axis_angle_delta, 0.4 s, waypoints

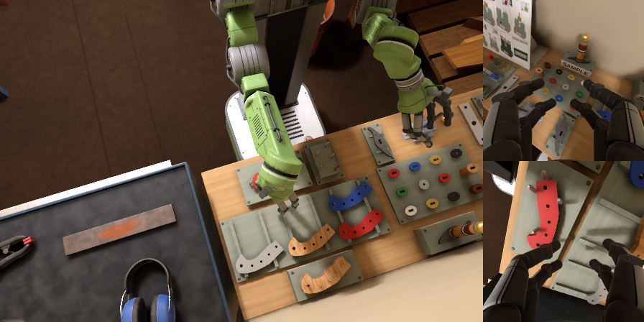R 459 -227 78, -1 1 -100, 91 42 0, 65, tips 18 -11 146, 18 69 147, -18 52 147, -18 -10 147. L 460 180 230, 68 36 -64, 47 -88 0, 60, tips 18 38 147, 18 -38 147, -18 -20 147, -18 20 147. Base. Camera 637 -368 1082, -28 8 -96, 30 95 -1

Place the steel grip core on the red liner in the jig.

right position: 13.7 -7.9 -2.3; rotation: -0.65 -0.75 -0.14 0.4; gripper: 6.4; thumb: 0.0 0.0 0.0; index: 0.0 0.0 0.0; middle: 0.0 0.0 0.0; ring: 0.0 0.0 0.0
left position: 0.1 -0.1 0.0; rotation: 0.96 0.13 0.23 0.1; gripper: 5.9; thumb: 0.0 0.0 0.0; index: 0.0 0.0 0.0; middle: 0.0 0.0 0.0; ring: 0.0 0.0 0.0
base: 0.0 0.0 0.0
